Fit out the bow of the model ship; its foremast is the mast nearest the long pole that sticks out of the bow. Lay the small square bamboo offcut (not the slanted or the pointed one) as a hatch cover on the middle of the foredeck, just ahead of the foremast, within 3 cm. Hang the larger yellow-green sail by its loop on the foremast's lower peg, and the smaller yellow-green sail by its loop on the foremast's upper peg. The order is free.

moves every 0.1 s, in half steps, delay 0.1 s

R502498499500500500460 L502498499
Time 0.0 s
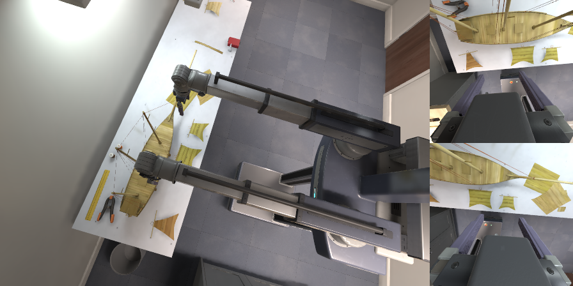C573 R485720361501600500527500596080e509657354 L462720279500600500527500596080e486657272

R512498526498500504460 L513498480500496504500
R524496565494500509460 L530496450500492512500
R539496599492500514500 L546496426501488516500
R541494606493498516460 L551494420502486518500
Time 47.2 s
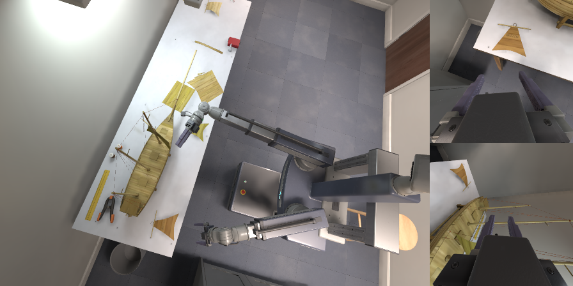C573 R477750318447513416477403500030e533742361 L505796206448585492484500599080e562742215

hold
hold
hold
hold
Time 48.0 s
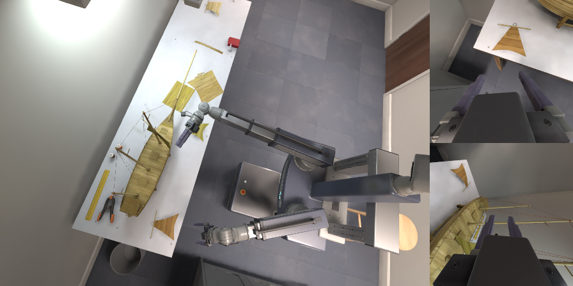C573 R477750318447513416477403500030e533742361 L504796206448585492484500599080e562742215

R517530508504500476486
R532562517506502454500
R539580528508506441500
R535580533508508438500
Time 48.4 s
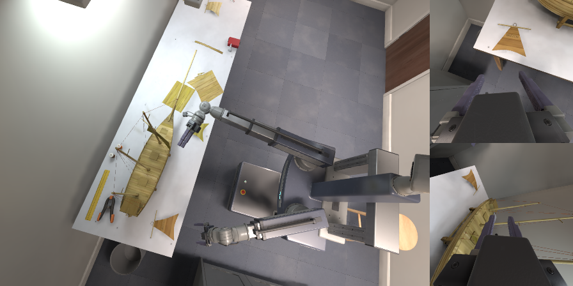C573 R481758320450525417458409498030e534742362 L504796206448585492484500599080e562742215

R528578541510510437500
R524576549511514439500
R519572557512518440500
R514566560513520445500
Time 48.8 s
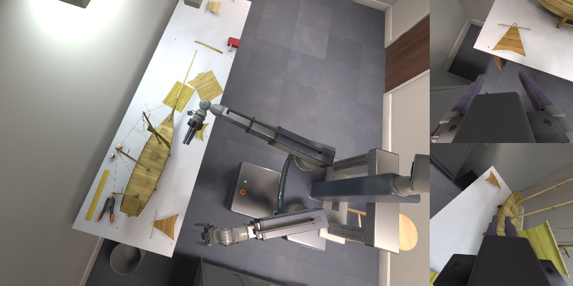C573 R486774329460550423424435498016e535742366 L504796206448585492484500599080e562742215

R509564567514522444500
R508560573514524444500
R503556581515528445500
R500550583516530450500
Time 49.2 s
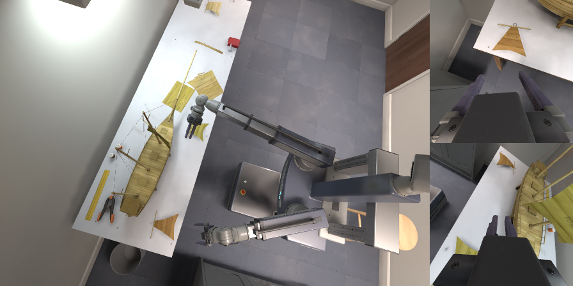C573 R488786343472570434405469508016e529742372 L504796206448585492484500599080e562742215

R495544586517532452500
R494538584517530456500
R496524557512520471500
hold
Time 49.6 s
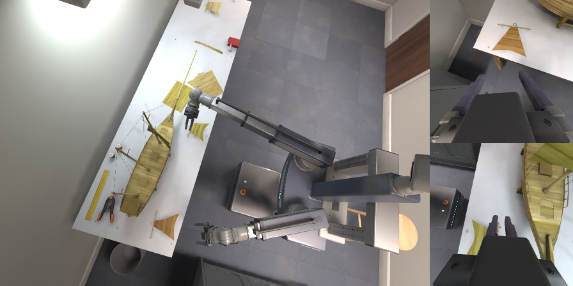C573 R487795359484584447403498526016e520742380 L504796206448585492484500599080e562742215

R501500502
R502498499500500500500
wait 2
R500502500 L500502500
R500512500e499512498 L500512500e500512500
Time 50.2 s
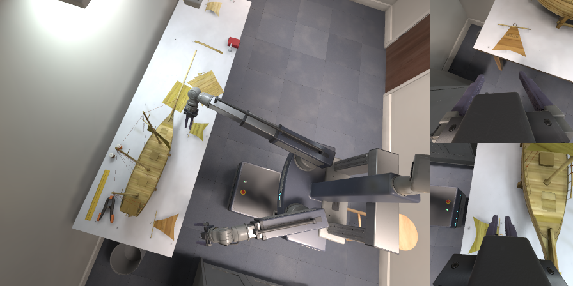C573 R487796361485585449404500528016e518742382 L504796206448585492484500599080e562742215

R500526500e499528498 L500526500e500528500
R502540499e500540496 L502540499e498540501
R502554499e498548494 L502554499e496548500
R502560499e497548492 L502560499e493548500
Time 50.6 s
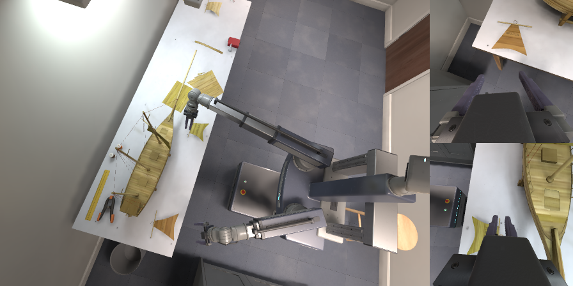C573 R487800361485585449404500528016e518747382 L504800206448585492484500599080e562747215

R500558500e497548492 L500558500e493548500
R500556500e498548497 L501556502e496548500
R500556500e499548498 L501554502e498548501
R500554500e499546498 L502554499e498546501
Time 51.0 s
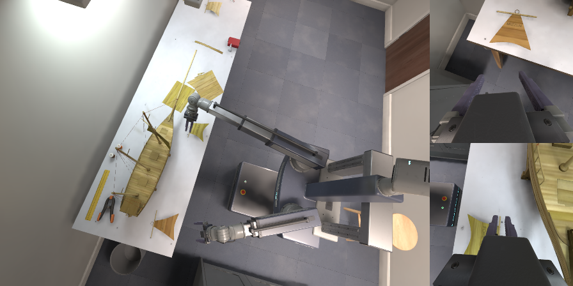C573 R487811361486586450404500528016e518757381 L504811206449586492484500599080e561757215

R500552500e500548500 L502552499e500548500
R500552500e500548500 L500552500e500548500
R503552501e500548500 L500552500e500548500
R503544501e502548503 L500544500e504548502
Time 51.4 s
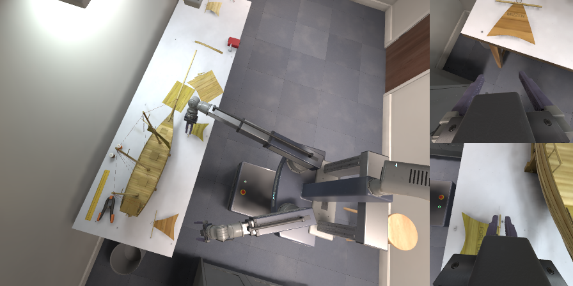C573 R486821361486585450404500528016e518767381 L505821206449586492484500599080e561767215

R502530499e502536506 L502530499e507536503
R500514500
L500500500
hold
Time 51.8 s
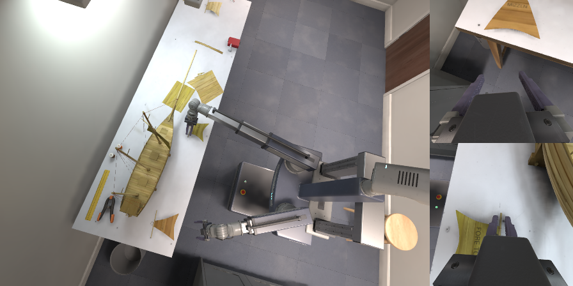C573 R487828361485585449404500528016e519775381 L505828206448585492484500599080e562775215

hold
hold
R501506497506500498500
R500512496514498496500
R499516491518498495500
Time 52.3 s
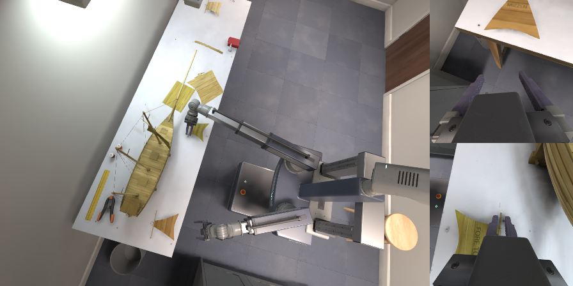C573 R487829360486586451404500528016e518775381 L504828206448585492484500599080e562775215

R498514494517498497500
R500508496511500498500
R500498500500500500500
hold
hold
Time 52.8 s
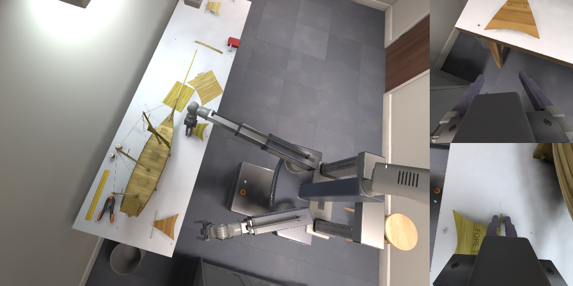C573 R486831360488589456404500527016e517775377 L504828206448585492484500599080e562775215

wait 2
R500498500500500500484
R499500498
R499500498502500499500
R497500499
hold
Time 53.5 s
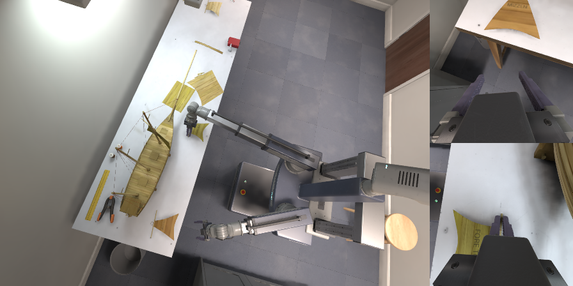C573 R487831359488589457404500527006e517775376 L505828206447585492484500599080e562775215

hold
R498498501 L500498500
R498492501e502492499 L500492500e500492500
R498482501e502482499 L500482500e500482500
R500470500e502472499 L500470500e500472500
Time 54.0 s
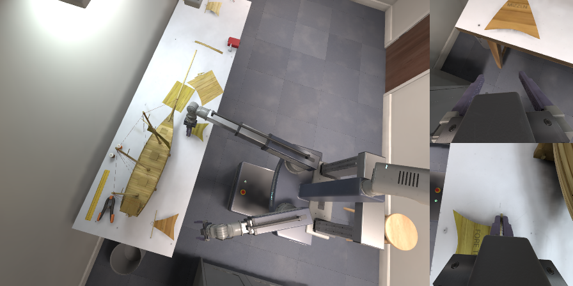C573 R486830359488589457404500527005e517774376 L504827206448585492484500599080e562774215

R500460500e502464499 L500460500e500464500
R500452500e503456501 L500452500e501456502
R501446502e504452502 L501446502e506452501
R503438501e504452507 L503440501e508452502
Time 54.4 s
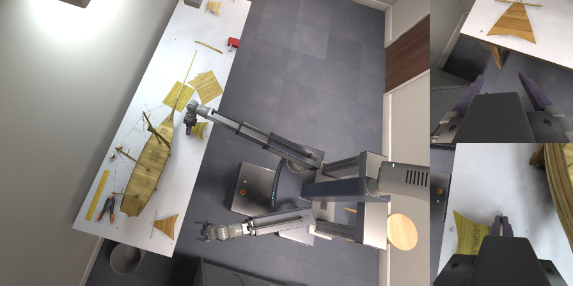C573 R486823359488589457404500527005e516767376 L504820206448585492484500599080e562767215

R503436501e504452507 L502436499e510452501
R502438499e503452505 L502438499e507452500
R499442498e503452501 L500442500e500452500
R500440500504500500500e503452501 L500442500e501452502
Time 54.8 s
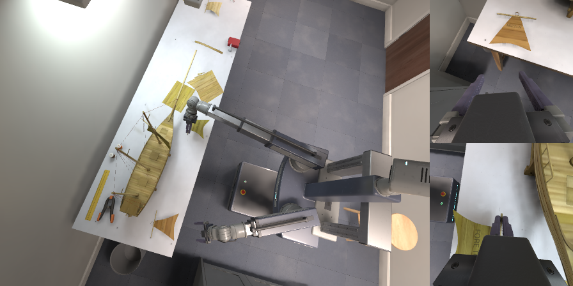C573 R486813360488589455404500527005e517757377 L505810206446584491484500599080e563757215

R500442500e503452501 L500442500e500452500
R500440500e503452501 L500442500e503452501
R500442500e500452500 L500442500e500452500
R502442499e501452502 L500442500e503452501
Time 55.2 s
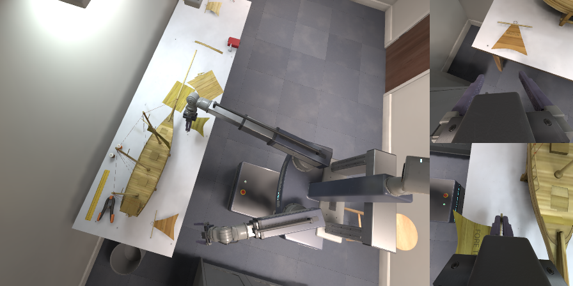C573 R486803360488589455404500527005e517747377 L504800206446584491484500599080e563747215

R502440499e503452501 L503442501e503452501
R502440499e501452502 L503442501e503452501
R500442500e501452502 L502442499e503452501
R500442500e500452500 L500444500e500452500
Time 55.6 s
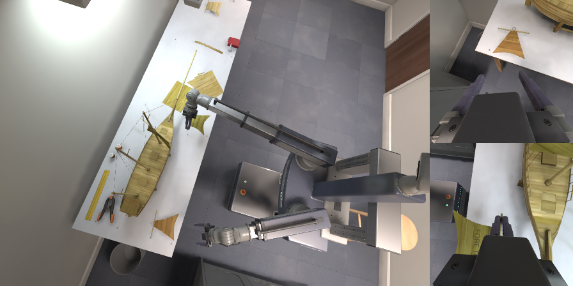C573 R486793359487589455404500527005e517737377 L505790206446584491484500599080e563737215

R500440500e501452502 L500440500e503452501
R500442500e501452502 L500442500e501452502
R501440502e501452502 L502442499e503452501
R502442499e501452502 L502442499e502452499
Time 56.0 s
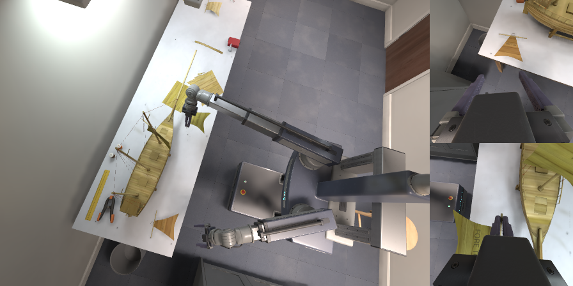C573 R486783360488589455404500527005e517727377 L504780206446584491484500599080e563727215

R502442499e502452499 L500444500e500452500
R502442499e502452499 L500444500e500452500
R500442500e501452502 L500442500e501452502
R500442500e501452502 L503442501e503452501
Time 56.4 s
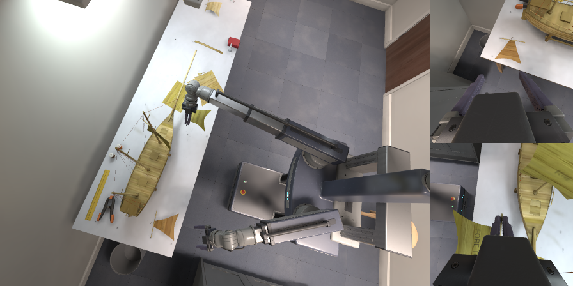C573 R486773359488589456404500527005e517717377 L504770206446584492484500599080e563717215

R500446500e499452498 L503448501e500452500
R501454502e498452494 L500456500e493452500
R502466499e500464496 L500466500e493464500
R502478499e501478497 L500478500e497478499
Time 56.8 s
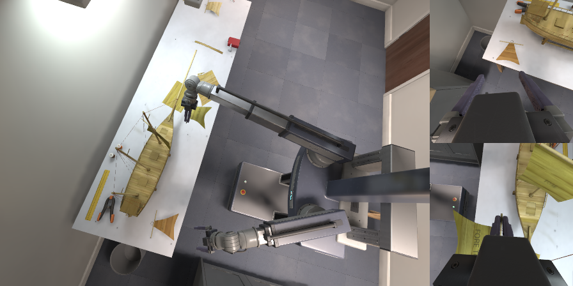C573 R486763360488589456404500527005e517707376 L505760206447585492484500599080e562707215

hold
R501496502 L500496500
hold
hold
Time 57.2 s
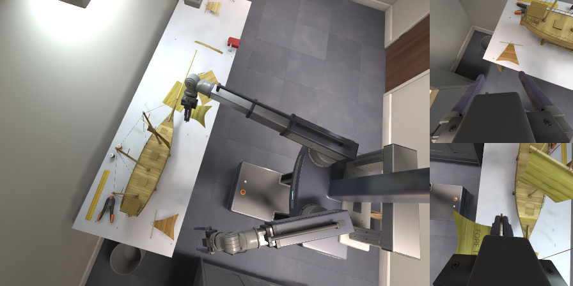C573 R486761359488589457404500527005e517705376 L504758206448585492484500599080e562705215

hold
R499486484492490510500
R498474466484478520500
R498466456479472527500
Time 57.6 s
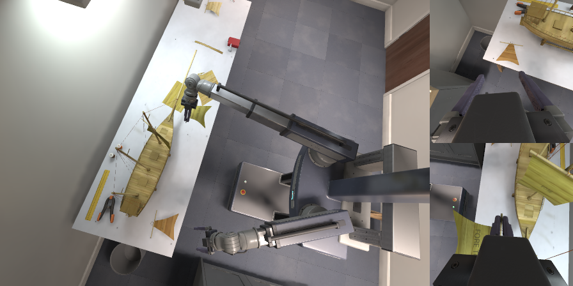C573 R486759358486587453403497523005e517705376 L504758206448585492484500599080e562705215

R499462458480472529500
R499460458479474530500
R499458461480474529500
R499456461481476531500
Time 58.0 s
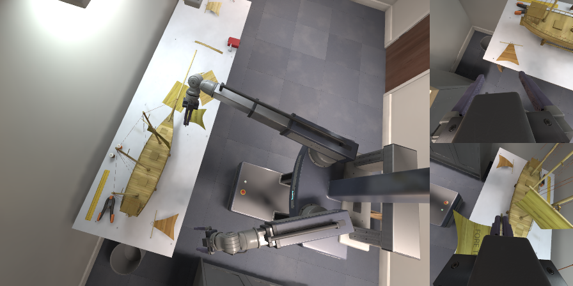C573 R486752349480576438402479505005e520705377 L504758206447585492484500599080e562705215

R498454463483476532500
R498452463483478532500
R496452464483478532500
R496450464484480534500
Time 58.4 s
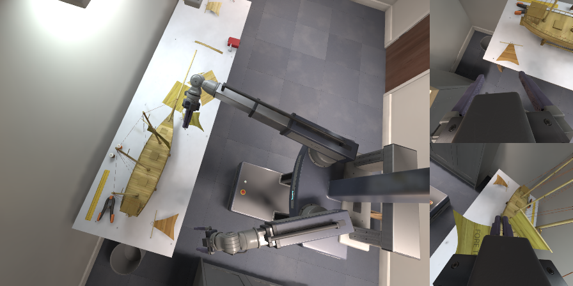C573 R485744342476563426409458494005e523705377 L504758206447585492484500599080e562705215

R496448464485480536500
R498448466485482536500
R496448467485482536500
R495446465485482536500
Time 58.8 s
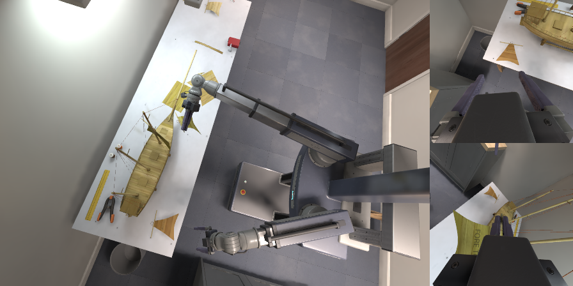C573 R484734335473547416424436488005e524705376 L504758206447585492484500599080e562705215

R495446465485484536500
R492442465484484538500
R492442465484486538500
R490442466484486538500
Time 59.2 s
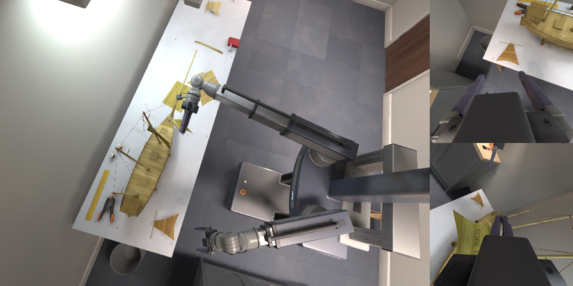C573 R483724328473531409445417489005e523705375 L504758206447585492484500599080e562705215

R491442468484486538500
R489442467484488538500
R485446472485490536500
R464464506491494523500
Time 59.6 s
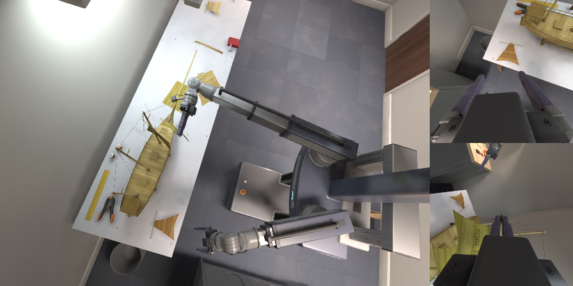C573 R481713321476513404469405495005e519705372 L504758206447585492484500599080e562705215

R437484547
R423496572
R423498572
R438498556
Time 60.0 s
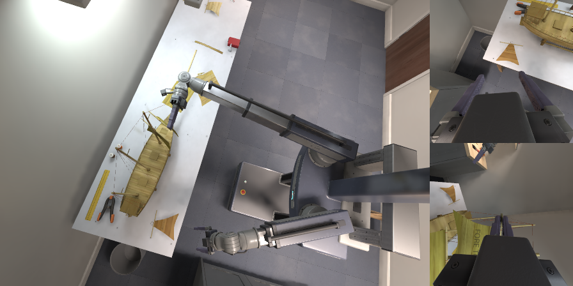C573 R468710330477509403476403497005e508705378 L504758206447585492484500599080e562705215

R460498537
R481498519
hold
hold
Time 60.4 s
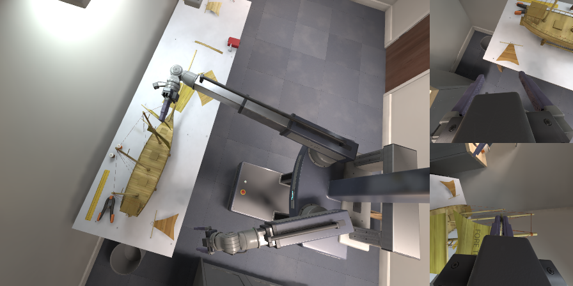C573 R460710337477509403476403497005e498705386 L504758206448585492484500599080e562705215

hold
R500490493497500502500
R499484487494500502500
R497488481
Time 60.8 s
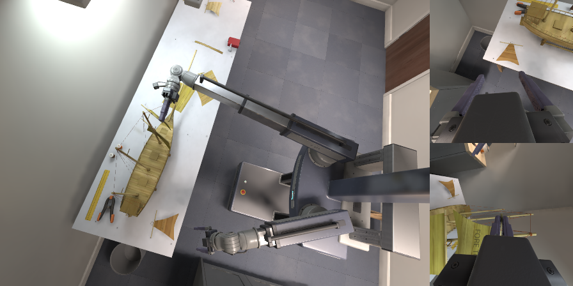C573 R460709336477507403477403498005e498705386 L504758206448585492484500599080e562705215

R495496482500500500500
R495504482503500501500
R497506483504500500500
R497506488504500500500
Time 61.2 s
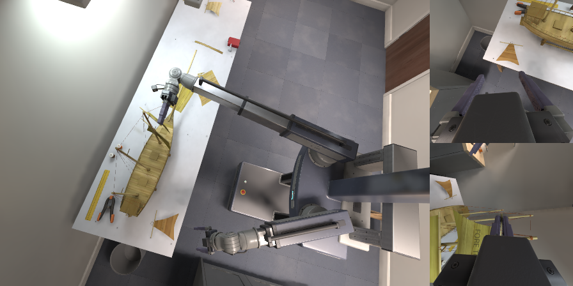C573 R459709332477507403477403498005e497705383 L504758206448585492484500599080e562705215

R498506494503500498521
hold
hold
hold
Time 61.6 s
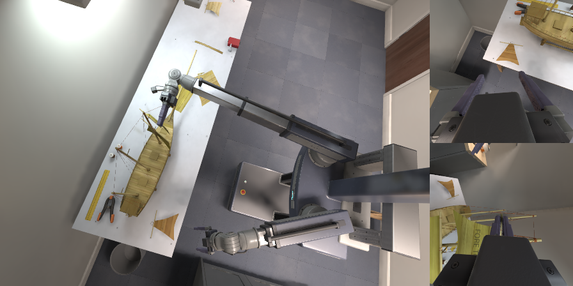C573 R459711331477509403475403497005e496705381 L504758206448585492484500599080e562705215

hold
hold
hold
hold
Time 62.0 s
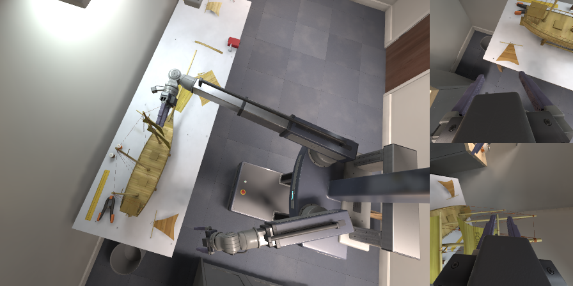C573 R459711331477509403475403497026e496705381 L504758206448585492484500599080e562705215

R504498500
R520502494503500501500
R541504486
R565504480503500501500
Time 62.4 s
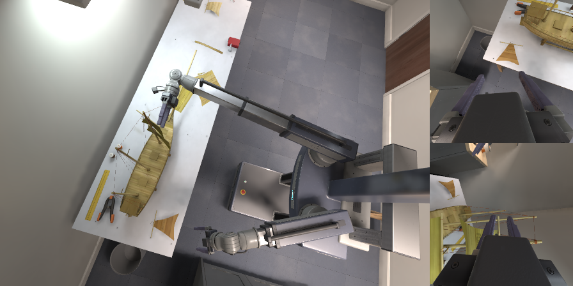C573 R461711330477510403476403496026e498705381 L504758206448585492484500599080e562705215

R583502481502500499534
R593506479503500498500
R598510479506500498500
R599512478506498498500
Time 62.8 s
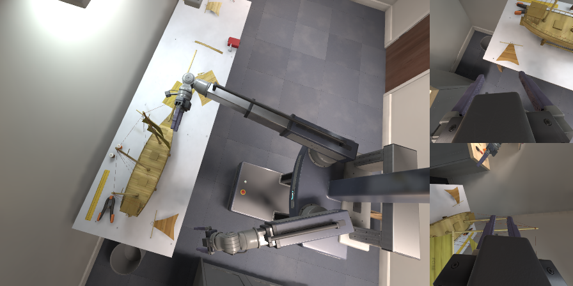C573 R477713326477512404475403494026e513705377 L504758206447585492484500599080e562705215

R593512479506498498500
R560508486
R523504495503500501500
hold
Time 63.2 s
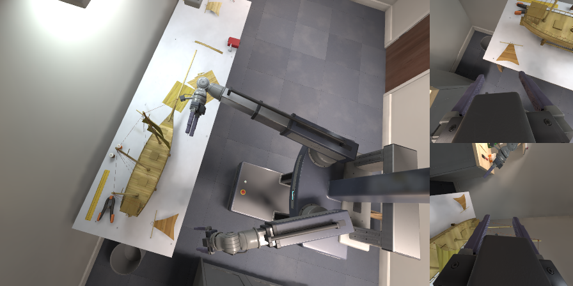C573 R493715323477516404474404490056e529705372 L504758206447585492484500599080e562705215

hold
R500498500
hold
hold
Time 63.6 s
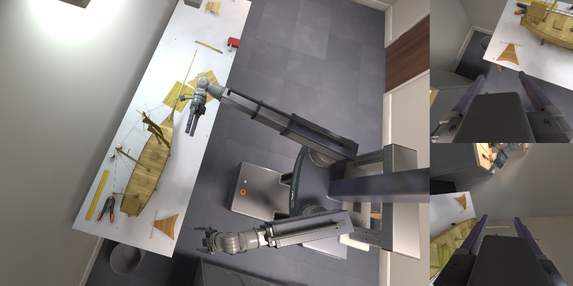C573 R492715323477516404475404490060e529705372 L504758206447585492484500599080e562705215

hold
hold
hold
hold
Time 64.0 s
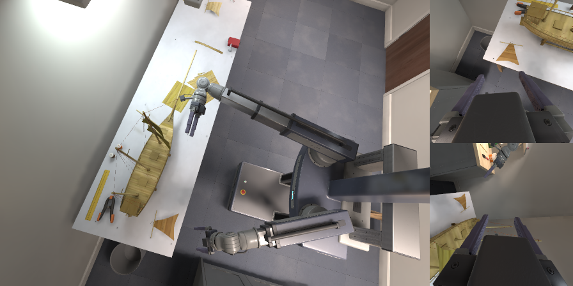C573 R492715323477516404475404490060e529705372 L504758206447585492484500599080e562705215

hold
hold
hold
hold
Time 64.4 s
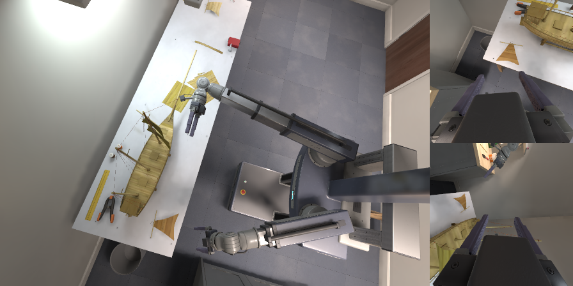C573 R492715323477516404475404490060e529705372 L504758206447585492484500599080e562705215

done
